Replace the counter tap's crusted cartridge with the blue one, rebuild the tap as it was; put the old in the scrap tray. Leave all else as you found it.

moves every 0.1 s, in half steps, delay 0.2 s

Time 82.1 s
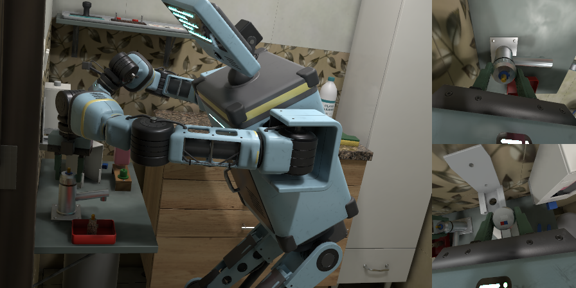C517 R403612644441579484473500596041e460591723 L416638584500600500600500495046e475586535

L500500500500610502500
L500500500500610502500
L500500500502608500500
L500500500502608500500
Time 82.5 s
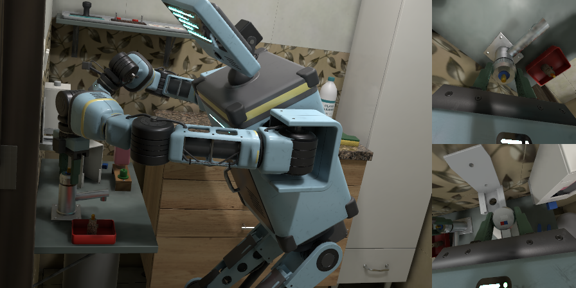C517 R403612644441579484473500596041e460591723 L416638584500600500565500424046e475585535

L500500500502608500500
L498500500502600500500
L498500500502564500500
L500500502502524500500
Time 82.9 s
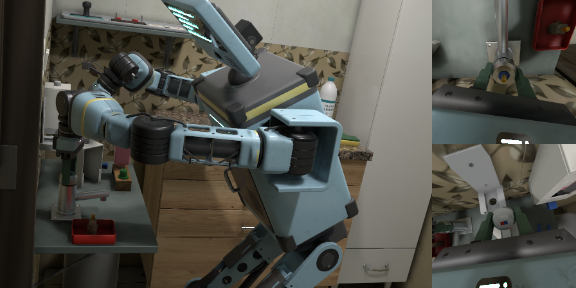C517 R403612644441579484473500596041e460591723 L416638584500600499490499400046e475585535

hold
hold
L500500502502500500510
L498500502502500500509
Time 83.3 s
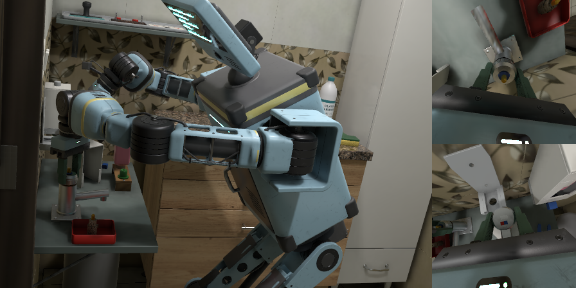C517 R403612644441579484473500596041e460591723 L416638584500600499463499407046e475585535

hold
hold
L502500498500492500500
L502500498500456500500
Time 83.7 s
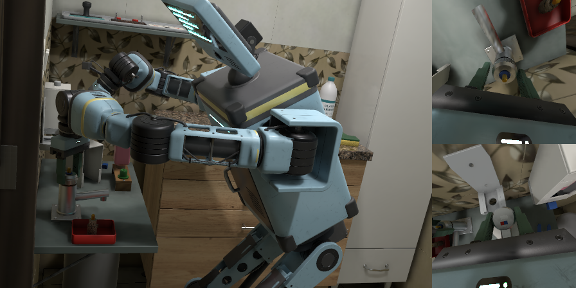C517 R403612644441579484473500596041e460591723 L416638584500600500462500407055e475585535

L500500500500416500500
L500500500500396500500
L500500500500390500500
L500500500500390500500
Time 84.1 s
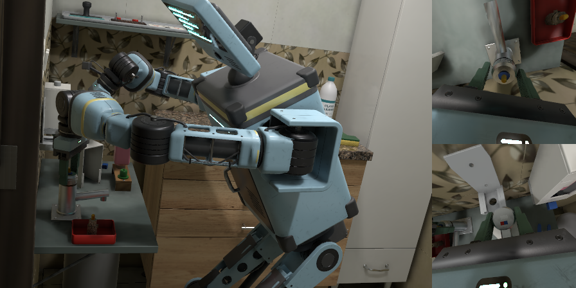C517 R403612644441579484473500596041e460591723 L416638584500600500493500400055e475585534

L500500500500390500500
L500500500500392500500
L500500500500392500500e498508502
L500500500500392500500
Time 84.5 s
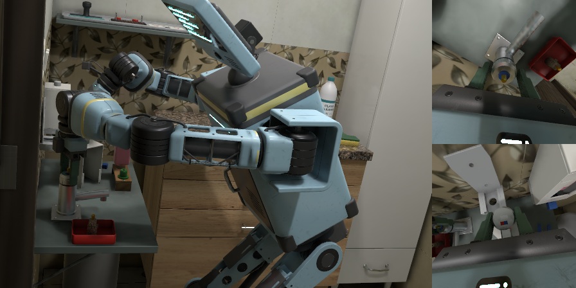C517 R403612644441579484473500596041e460591723 L416638584500600500568500427055e475585534

L500500500500390500500
L500500500500390500500
L500500500500392498500
L500500500500392500500
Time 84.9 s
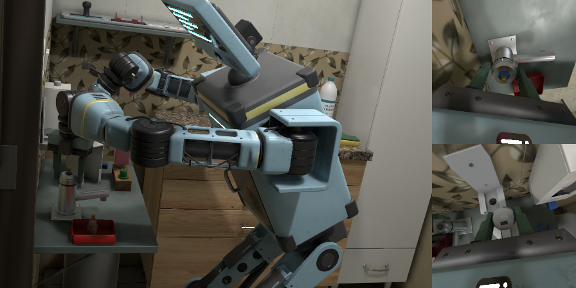C517 R403612644441579484473500596041e460591723 L416638584500600500600500499055e475587534

L500500500500398500500
L500500500500438500500
L500500500500478500500
hold
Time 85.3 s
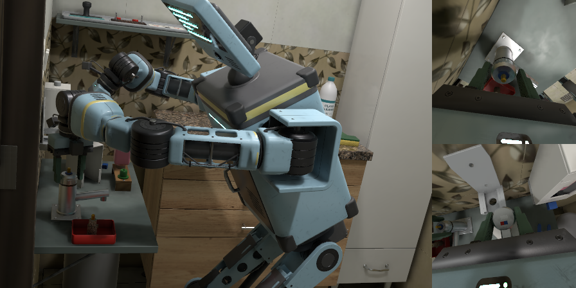C517 R403612644441579484473500596041e460591723 L416638584500600500571500570055e475587534

L500500500500500500482
hold
hold
hold
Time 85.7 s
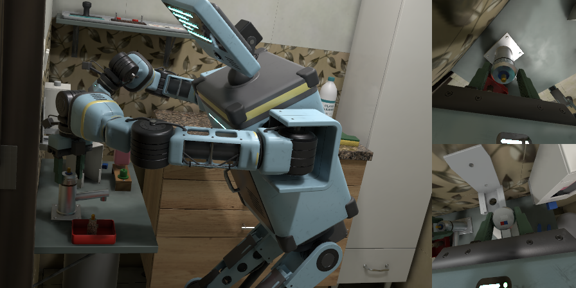C517 R403612644441579484473500596041e460591723 L416638584500600500564500577050e475587534

L500500500500508500500
L500500500500546500500
L500500500500586500500
L500500500500604500500
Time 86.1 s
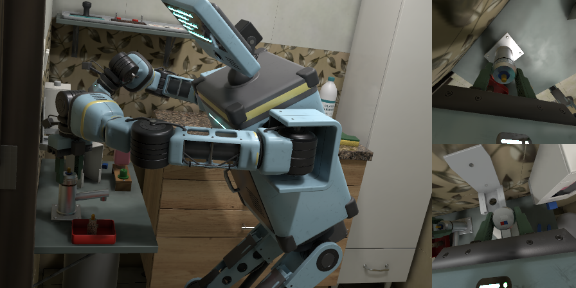C517 R403612644441579484473500596041e460591723 L416639584500600500565500576046e475587535

L500500500500608500500
L500500500500608500500
L500500500500610500500
L500500500500610500500
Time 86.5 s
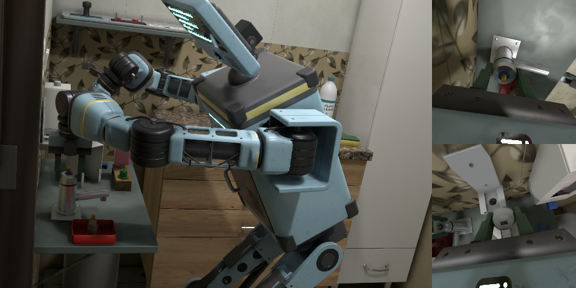C517 R403612644441579484473500596041e460591723 L416639584500600500599500515046e475586535

L500500500500610500500
L500500500502610500500
L500500500502608500500
L500500500500608500500
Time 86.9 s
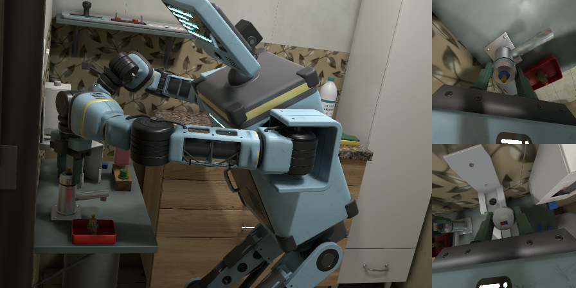C517 R403612644441579484473500596041e460591723 L416639584500600500579500439046e475586535

L500500500500608502500
L500500500502610502500
L500500500502602500510
L500500500502564500509
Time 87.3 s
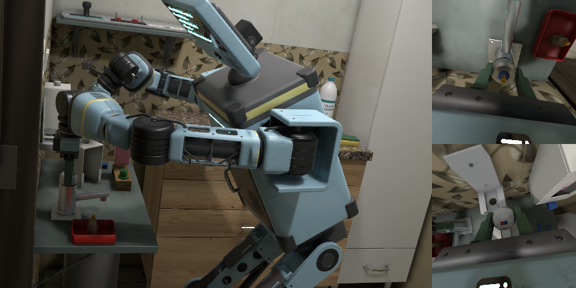C517 R403612644441579484473500596041e460591723 L416639584500600500510500401046e475585534

L500500500500524500500
L500500500500504500500
L500500502500492500500
L500500500500454500500
